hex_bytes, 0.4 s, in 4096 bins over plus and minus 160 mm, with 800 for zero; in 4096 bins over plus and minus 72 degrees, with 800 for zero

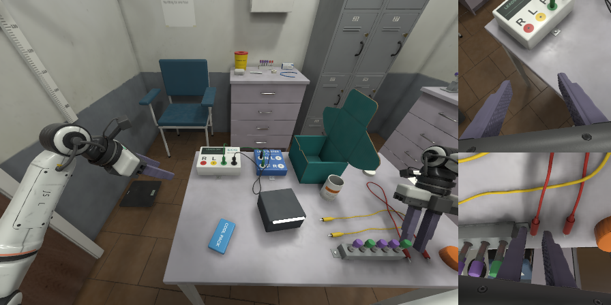R 530 516 197, -17 84 -52, 95 0 -31, 24. L -221 400 383, 38 81 45, 77 0 -64, 70. Base. Camera 553, 0 65 76, 100 0 0

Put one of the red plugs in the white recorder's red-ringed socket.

86D8028DA80780080AD0A800800800800800800731800800800
